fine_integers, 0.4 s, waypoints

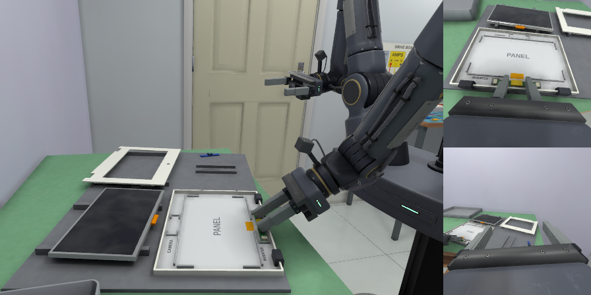R 251 -366 240, 100 -5 -7, -4 -99 12, 110. L 479 -28 28, 74 -28 -61, -35 -94 0, 35. Camera 764 414 341, -38 -87 -31, -92 38 4
25115,-36587,24043,22199,805,20598,11000,47889,-2810,2826,26464,-4720,12958,3534

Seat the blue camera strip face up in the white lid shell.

30459,-38263,22872,23431,867,21641,7000,48764,-1278,5943,26414,-4959,12850,5034
